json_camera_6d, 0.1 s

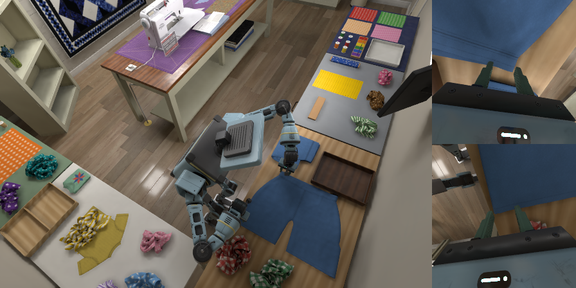R 147 461 1510, 9 56 82, 85 39 -35, 45. L 475 193 1667, 7 56 82, -85 -40 35, 46. Base. Camera 1576, -8 -56 -82
{"right": {"position": [0.147, 0.461, 1.510], "rotation": [0.517, -0.730, 0.446, 0.852, 0.387, -0.354], "gripper": 0.045}, "left": {"position": [0.475, 0.193, 1.667], "rotation": [-0.524, 0.724, -0.449, -0.849, -0.400, 0.346], "gripper": 0.046}, "base": [0.000, 0.000, 0.000]}

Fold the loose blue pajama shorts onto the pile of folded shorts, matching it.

{"right": {"position": [0.148, 0.466, 1.518], "rotation": [0.523, -0.728, 0.444, 0.848, 0.392, -0.356], "gripper": 0.045}, "left": {"position": [0.475, 0.199, 1.675], "rotation": [-0.535, 0.715, -0.449, -0.842, -0.408, 0.353], "gripper": 0.044}, "base": [0.000, 0.000, 0.000]}
